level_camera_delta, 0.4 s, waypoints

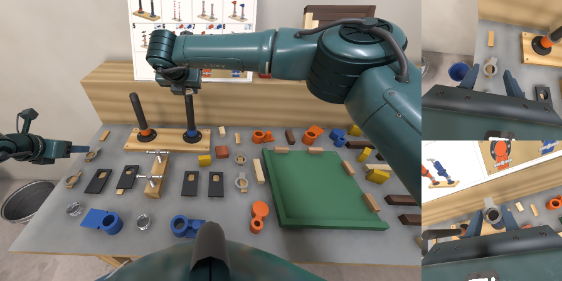R -73 266 507, 8 73 68, 99 0 -12, 41. L -437 414 394, 10 73 67, 99 0 -15, 54. Base. Head 0 44. Camera 488, 0 69 72, 100 0 0

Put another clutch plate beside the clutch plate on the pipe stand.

R500522500500500500492 L505519520500499500500 B500500500
